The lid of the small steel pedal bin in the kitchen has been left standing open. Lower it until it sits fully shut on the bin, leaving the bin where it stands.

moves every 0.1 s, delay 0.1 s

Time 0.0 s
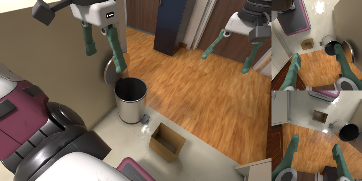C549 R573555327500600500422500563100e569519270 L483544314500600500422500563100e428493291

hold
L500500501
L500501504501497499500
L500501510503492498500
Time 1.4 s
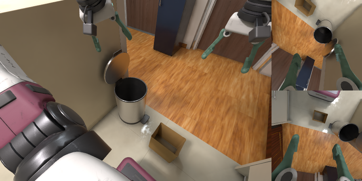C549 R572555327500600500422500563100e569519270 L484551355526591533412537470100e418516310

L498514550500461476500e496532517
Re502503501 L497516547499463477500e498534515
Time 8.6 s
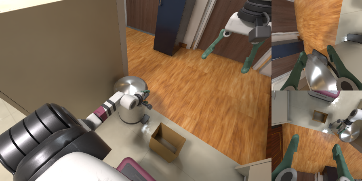C549 R572555327500600500422500563100e569518270 L522652369551559562485578439067e448615295

L503460490
L504462495
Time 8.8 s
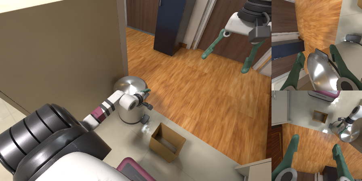C549 R573555327500600500422500563100e569518270 L523644366551559563485578439084e446613296

L504467498
L503469494
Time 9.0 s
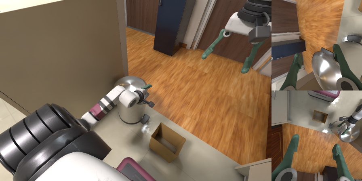C549 R573555327500600500422500563100e569518270 L524637365551559562485578439100e445612299

L502471488
L501482491
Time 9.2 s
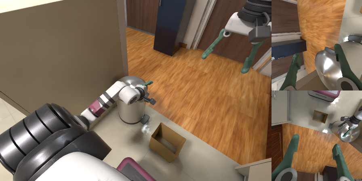C549 R573555327500600500422500563100e569518270 L524628362551559562485577438100e444611301

hold
L500499500
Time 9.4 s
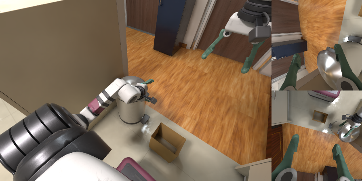C549 R573555327500600500422500563100e569518270 L524627362551559562485577438100e444610301

hold
hold
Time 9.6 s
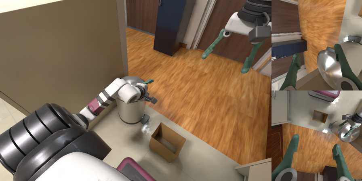C549 R573555327500600500422500563100e569518270 L524627362551559562485577438100e444610301

hold
hold
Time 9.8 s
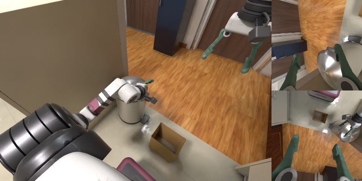C549 R573555327500600500422500563100e569518270 L524627362551559562485577438100e444610301

hold
hold
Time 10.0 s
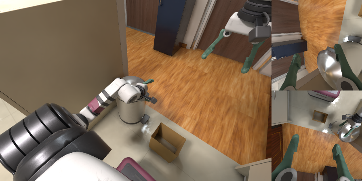C549 R573555327500600500422500563100e569518270 L524627362551559562485577439100e444610301

hold
hold
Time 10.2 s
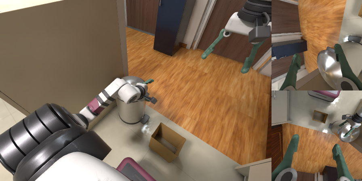C549 R573555327500600500422500563100e569518270 L524627362551559562485577439100e444610301

hold
hold
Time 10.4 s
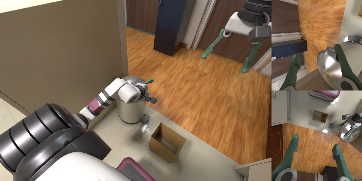C549 R573555327500600500422500563100e569518270 L524627362551559562485577439100e444610301

done
